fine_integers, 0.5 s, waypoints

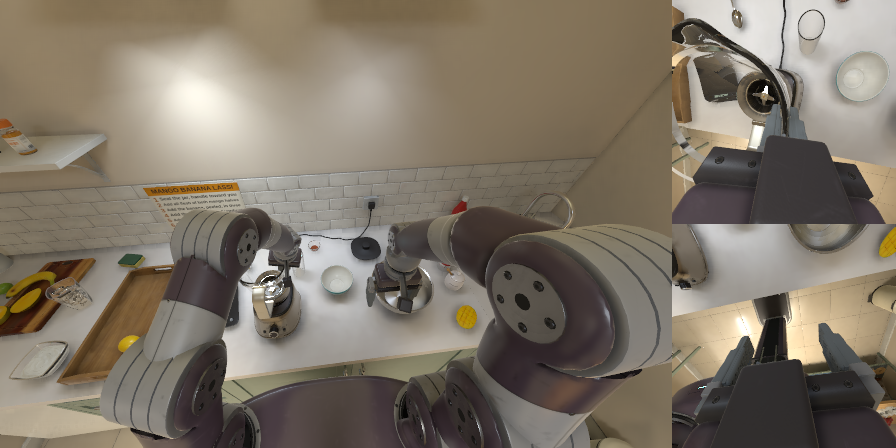R 304 -175 1333, 0 0 -100, 0 -100 0, 94. L 507 122 1230, 32 18 -93, -4 -98 -20, 12. Base. Head -6 43. Camera 27 -8 1869, 73 -7 -68, -10 -99 0
30418,-17524,133297,31411,2,-36,9400,50723,12219,122998,-29088,1040,-4679,1205,0,0,0,-1008,7514

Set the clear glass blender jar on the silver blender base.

30366,-17559,133306,31415,2,-9,9400,51326,12200,123087,-28945,1083,-3506,22,59,69,1,-1019,7511
